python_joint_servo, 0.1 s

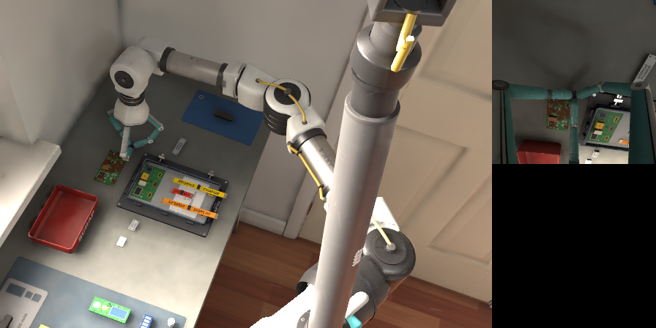R joints 102 19 -99 49 -78 84 17, 732 -65 778, -4 9 -99, -98 -21 2, 11, tips 0 -11 167, 10 6 167, -11 7 168. Torso joints 208. Camera -29 344 2037, 37 -42 -83, -62 -77 11
arm.servo_j([1.780, 0.330, -1.728, 0.863, -1.361, 1.460, 0.302])
arm.gripper.move(0.011)
arm.move_thumb(0.000, -0.011, 0.167)
arm.move_index(0.010, 0.006, 0.167)
arm.move_middle(-0.011, 0.007, 0.168)
torso.move(0.208)

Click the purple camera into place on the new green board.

arm.servo_j([1.800, 0.364, -1.725, 0.937, -1.360, 1.459, 0.434])
arm.gripper.move(0.000)
arm.move_thumb(0.000, -0.005, 0.164)
arm.move_index(0.003, 0.002, 0.163)
arm.move_middle(-0.004, 0.002, 0.163)
